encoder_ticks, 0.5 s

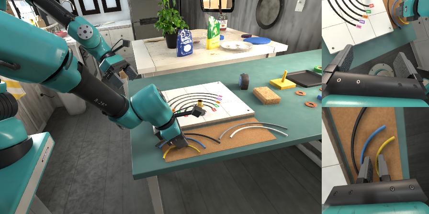R joints -12 44 111 -85 26 -87, 699 -110 902, 43 -5 -90, -10 -99 0, 16. L joints -14 18 120 16 10 141, 566 144 1049, 51 -46 -73, -56 -82 12, 94. Camera 572 -525 1327, 14 83 -54, 97 -23 -10
1908,2545,3313,1081,2344,1055,16,1890,2250,3413,2235,2163,3654,94

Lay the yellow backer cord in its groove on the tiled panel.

1907,2544,3313,1082,2344,1055,13,1889,2250,3412,2235,2163,3654,94
